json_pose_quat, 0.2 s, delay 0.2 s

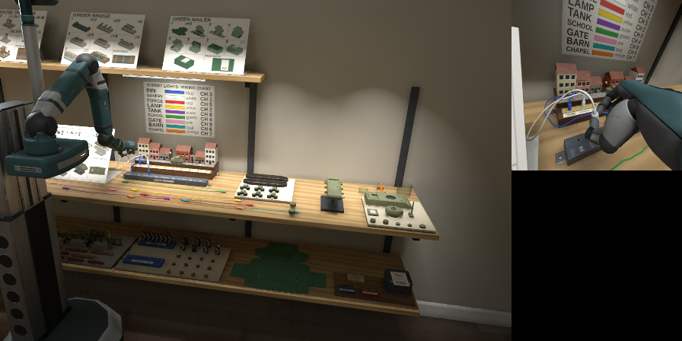R 160 509 143, -26 49 -83, 70 69 18, 2, tips 18 35 106, 18 57 108, 6 45 63. Base. Camera 1107 -1372 822, -12 93 -35, 99 15 4
{"arm": {"position": [0.160, 0.509, 0.143], "rotation": [0.222, -0.348, -0.891, -0.189], "gripper": 0.002, "thumb": [0.018, 0.035, 0.106], "index": [0.018, 0.057, 0.108], "middle": [0.006, 0.045, 0.063]}, "base": [0.000, 0.000, 0.000]}

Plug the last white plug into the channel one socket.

{"arm": {"position": [0.155, 0.546, 0.098], "rotation": [0.318, -0.422, -0.829, -0.187], "gripper": 0.000, "thumb": [0.019, 0.046, 0.100], "index": [0.020, 0.049, 0.103], "middle": [0.006, 0.045, 0.062]}}
